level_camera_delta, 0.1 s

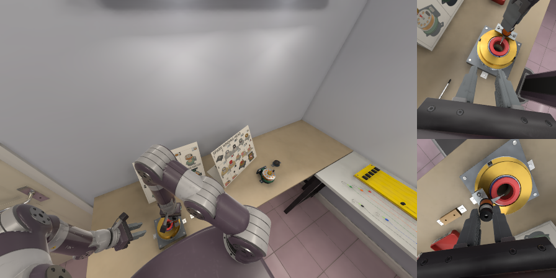R -182 814 254, -1 100 1, -100 -1 -8, 24. L -324 772 184, 44 81 39, 68 -1 -74, 34. Base. Camera 947, 0 69 73, 100 0 0

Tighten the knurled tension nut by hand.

R499501500500499500507 L500500500500500500500 B500500500
